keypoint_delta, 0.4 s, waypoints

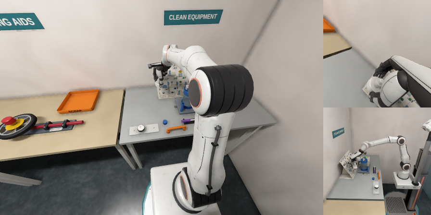R -20 481 703, -1 100 1, -34 -1 94, 49, tips 21 31 176, 34 101 178, 9 102 177, -15 61 80, -31 60 73. Base. Camera 691, 0 74 68, 100 0 0

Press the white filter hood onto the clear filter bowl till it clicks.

R613455493472500511529500488t504536489i497482495m499481494r500500500l501500500 B500500500
